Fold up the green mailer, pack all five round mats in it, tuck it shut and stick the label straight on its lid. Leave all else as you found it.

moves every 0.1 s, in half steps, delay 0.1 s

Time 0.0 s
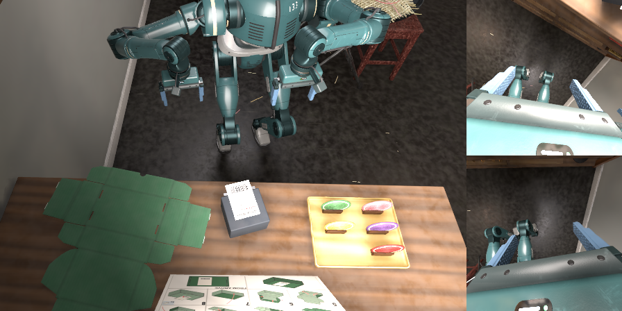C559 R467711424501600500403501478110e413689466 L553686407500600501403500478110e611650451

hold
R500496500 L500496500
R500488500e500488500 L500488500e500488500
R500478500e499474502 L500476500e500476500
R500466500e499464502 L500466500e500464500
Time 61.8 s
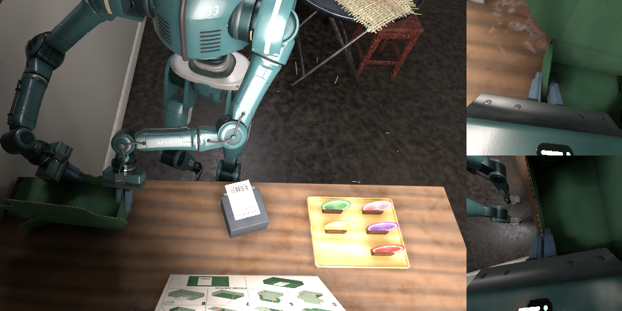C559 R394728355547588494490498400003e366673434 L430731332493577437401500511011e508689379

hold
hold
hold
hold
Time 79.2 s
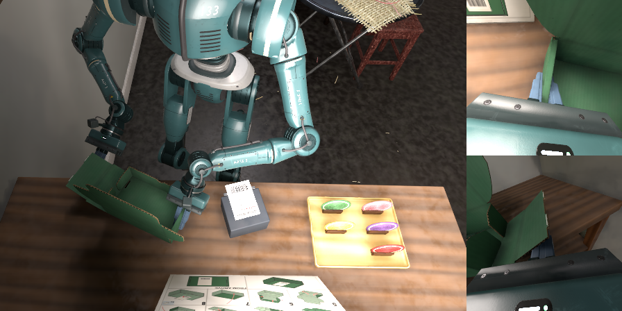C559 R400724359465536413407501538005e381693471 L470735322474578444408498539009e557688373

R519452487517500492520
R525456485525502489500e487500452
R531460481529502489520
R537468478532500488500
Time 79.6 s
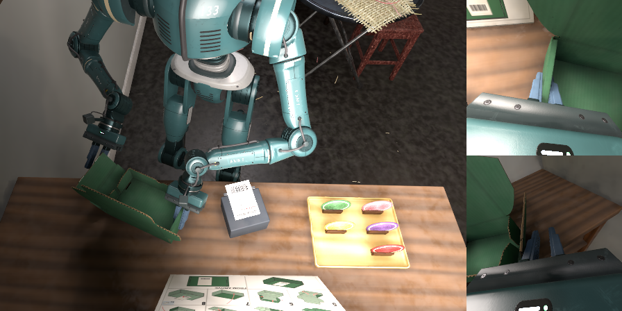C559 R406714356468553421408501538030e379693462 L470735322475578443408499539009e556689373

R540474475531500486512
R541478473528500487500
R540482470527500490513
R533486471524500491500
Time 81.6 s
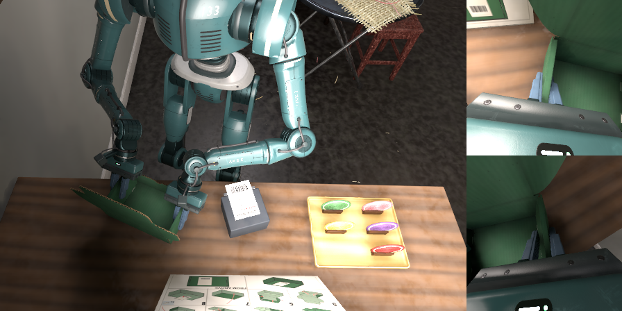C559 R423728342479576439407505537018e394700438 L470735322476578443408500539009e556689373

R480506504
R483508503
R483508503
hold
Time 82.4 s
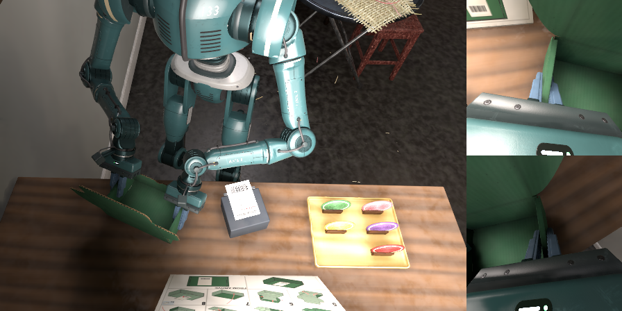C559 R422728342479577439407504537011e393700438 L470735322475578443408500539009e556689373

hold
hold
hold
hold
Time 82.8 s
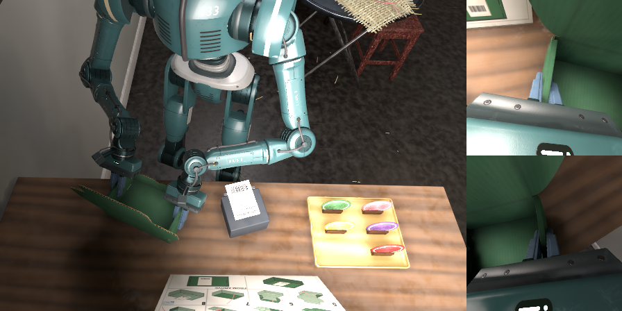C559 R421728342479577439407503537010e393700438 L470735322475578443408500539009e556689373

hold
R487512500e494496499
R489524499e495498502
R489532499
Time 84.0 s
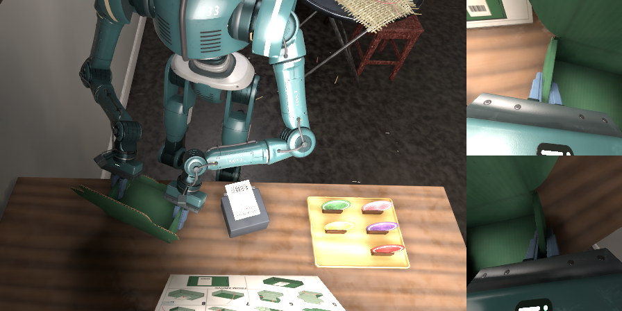C559 R421732342477577440407502538010e394700439 L470735322476578443408500539009e555689373

R485534504
R485532504
hold
hold
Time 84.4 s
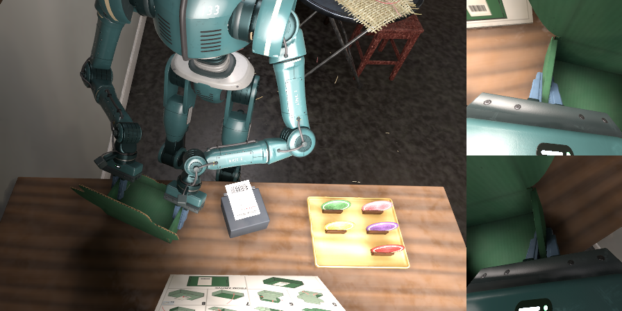C559 R421733342478578441408502538010e394700439 L470735322476578443408500539009e555689373

R486516502498500504514
R486502502
R487494500
R492486498
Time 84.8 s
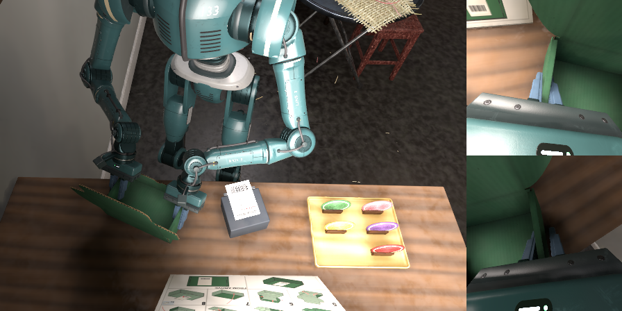C559 R420732343477578442408501538024e393700439 L470735322475578443408500539009e556689373

R498474499495498502496
R502464501
R499460502
R502458501
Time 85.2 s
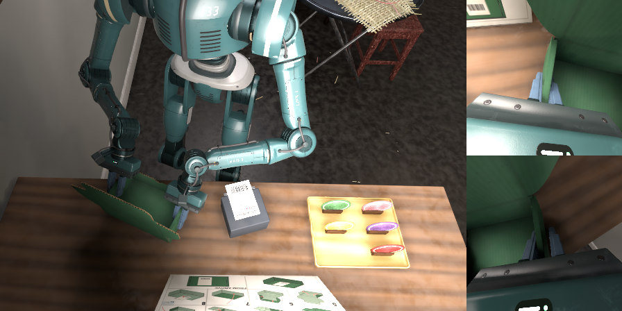C559 R420726343477577440407501538021e393700438 L470735322474578443408499540009e556689373

R503460504500498500500e489490490
R503462504501492498500
R499464502501480498500
R495464502498468499500
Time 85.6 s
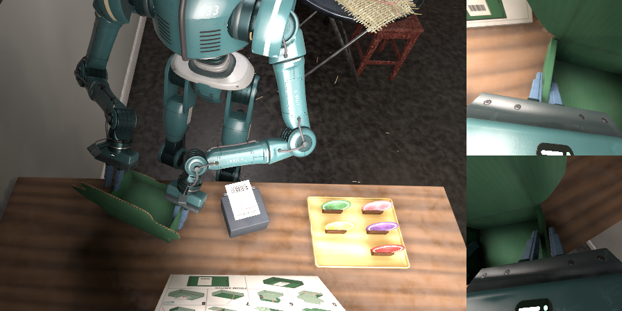C559 R421717344482577439405502531020e389697437 L470735322475578443408499540009e556689373

R487466505498462499500
R484472506498460499500
R476476504499460497500
R471480504499462497500
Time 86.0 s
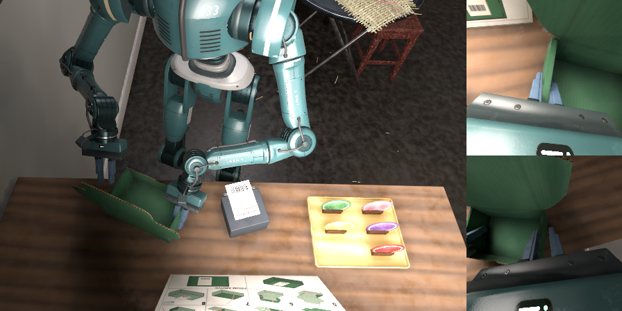C559 R417711346500575434400503502020e377689442 L470735322475578443408499540009e556689373

R469482505499462497500
R469484505500460500500
R467486504500460500500
R467486500499462497500
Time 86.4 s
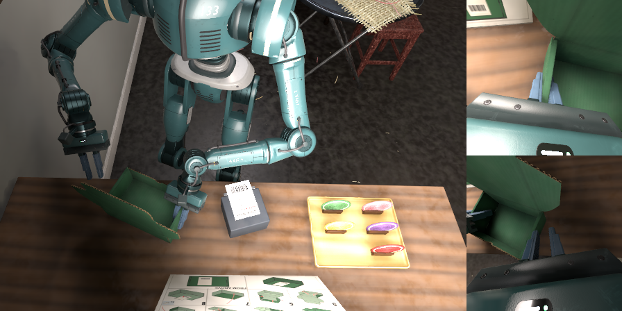C559 R410707347520575436404503473020e366679448 L470735322475578443408500540009e556689373

R468486494499462497500
R468488487499462497500
R472490480499460497500
R477492474501460498500
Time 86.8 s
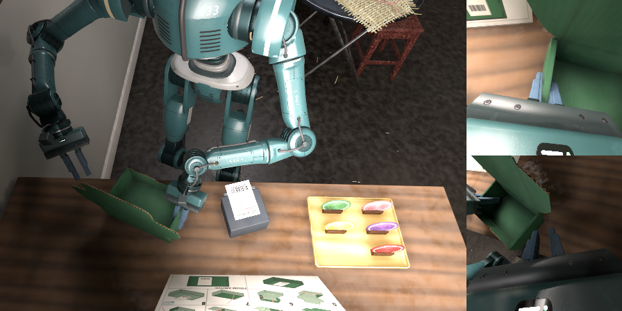C559 R402703344540573445417503444020e361671448 L470735322475578443408500539009e556689373

R484494468500460500500
R487494465498462499500
R488496464498462499500
R486496463498460499500
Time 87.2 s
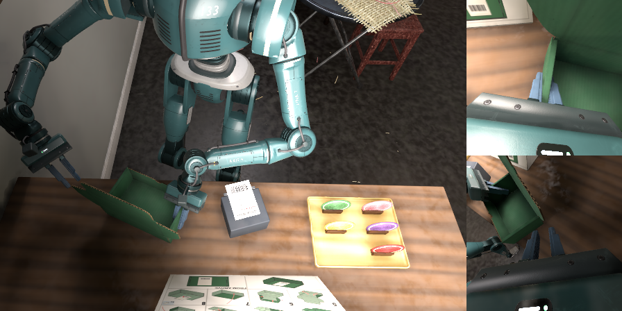C559 R399702336554572457436502423020e363671436 L470735322475578443408500539009e556689373

R486496463498460499500
R486496465499462497500
R487496465498462499500
R492496465497464496500
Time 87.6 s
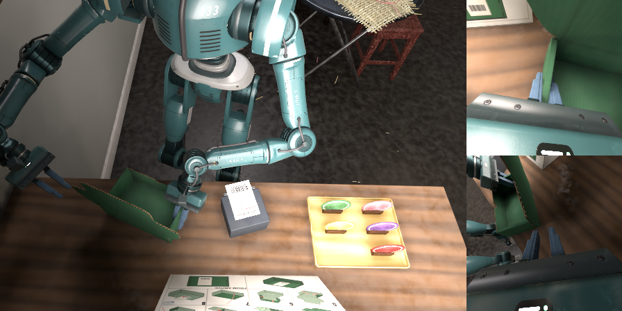C559 R397701329566571474461501408020e369669420 L470735322475578443408500539009e556689373

R523498469493478486500
R555502477489494475512
R553504500489500477500
R534502522492502483521
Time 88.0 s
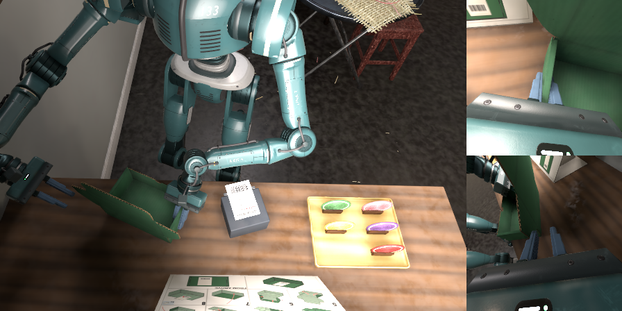C559 R405700327577558474468500405036e375671415 L470735322475578443408499540009e556689373

R520502529
R521502525499500497525
R530500516
R541502506
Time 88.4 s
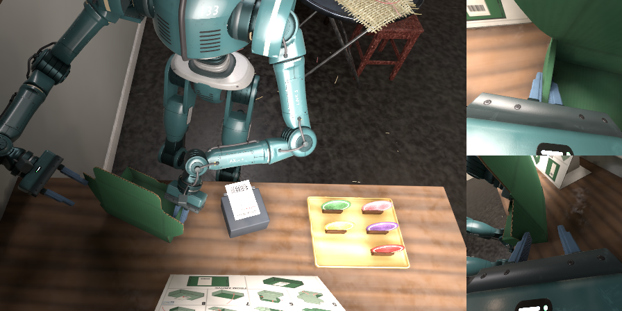C559 R409700331578556472467500406063e373675421 L470735322474578443409499540009e557689373

R550502497
R554502492500500500494
R553502485
R548502478500500500480e515500478
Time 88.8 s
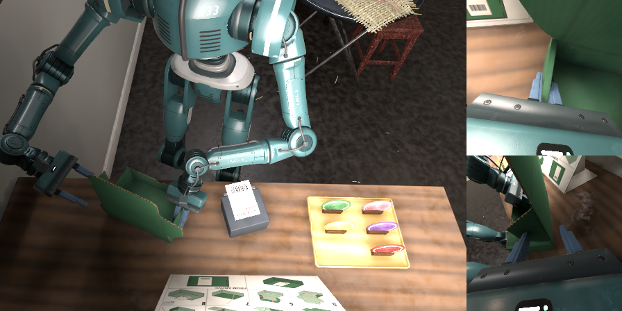C559 R420700330578556473467500406059e375677420 L470735322475578443408499539009e556689373

R541502473
R532502473500502500463
R522502482
R510500489500500500467
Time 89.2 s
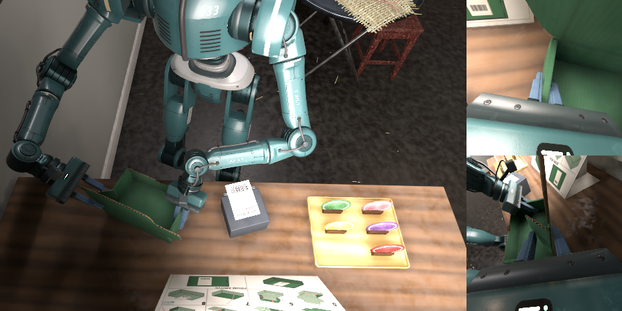C559 R427700326578556473467500406020e379677416 L470735322475578443408499539009e556689373

hold
R500502496
hold
L503512499496502498515
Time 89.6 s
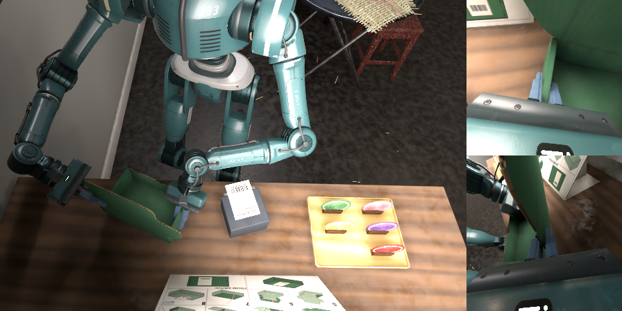C559 R427700325578556473468500405007e379677415 L470735322475578443408499539009e556689373

R499504497 L503506499
R499506497 L503500499
L500490500
L502476501
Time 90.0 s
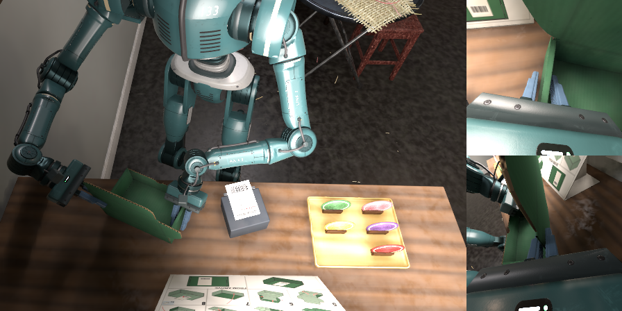C559 R427701325579556473468500405007e379677415 L471734322476578443408501539024e556689373

L505452509e514486489
R500502500 L509434518e519482487
L511428523499500502500e518482489
L511426523
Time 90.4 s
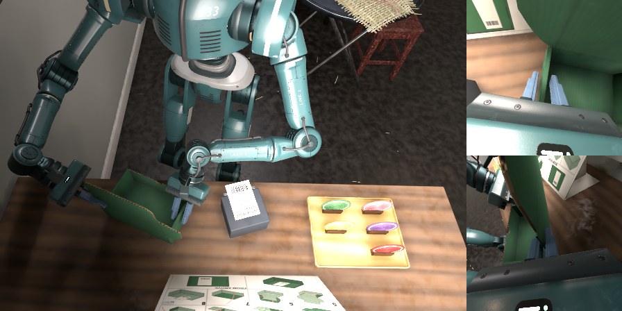C559 R427701325578556473467500405007e379677415 L472721325475577442408500540024e560685370

L514426522
L512434521
L507460512
hold
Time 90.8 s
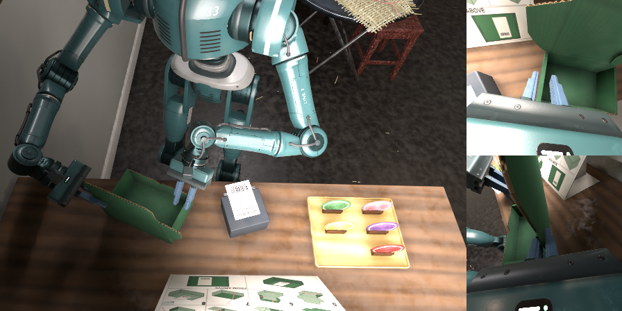C559 R427701325578556473467500405007e379677415 L475708329475577442408500540024e561682368

L500500500
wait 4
R499500502
hold
hold
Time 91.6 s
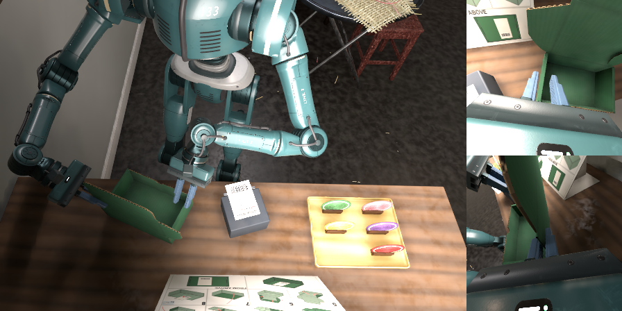C559 R427701325578556473467500406007e379677415 L475708329475577442408500540024e561683368

hold
R497500501
R492500503500502500500 B500501503
R484500506 B499503506
R477500507500504500500 B499504509
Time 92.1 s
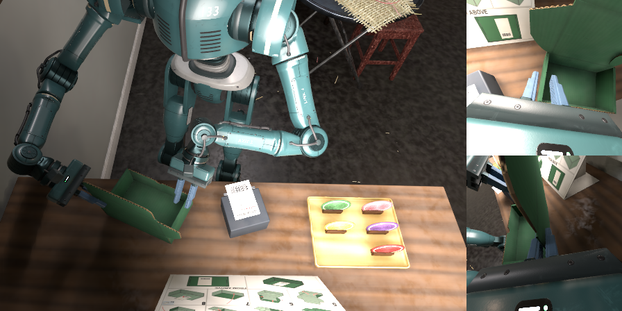C559 R427701325578556473467500405007e379677415 L477708329475577441408500539024e563683369

R471500511500504500500 B499505511
R463500514500506500500 B499506514
R457500515500506500500 B498507516
R452500517500508500500 B498508518
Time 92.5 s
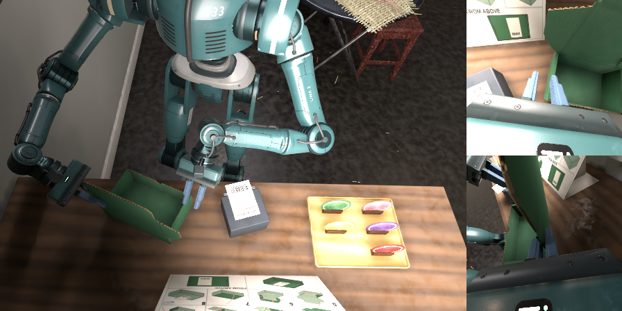C559 R426701325578556473467500406007e379677416 L485708329478577440406500535024e568683372

R447500519500508500500 B498509520
R442500519500508500500 B497510522
R442500521500508500500 B497510522
R441500523500508500500 L500498500 B497510523
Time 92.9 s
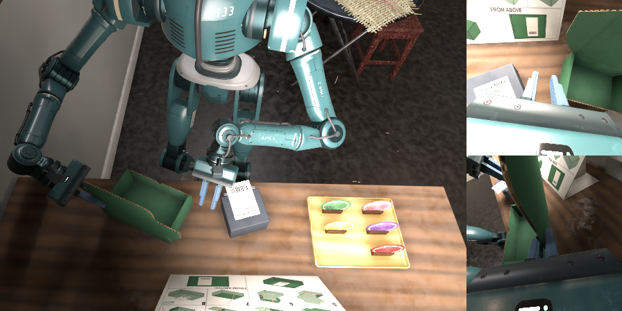C559 R426701325578556473467500406007e381677416 L496708329481577439404500529024e578683377

R439500522500508500500 B498510523
R440500520502510501500e471486535 B498511523
R442498519502510501500 B498510522
R444500520500508500500 B497509521
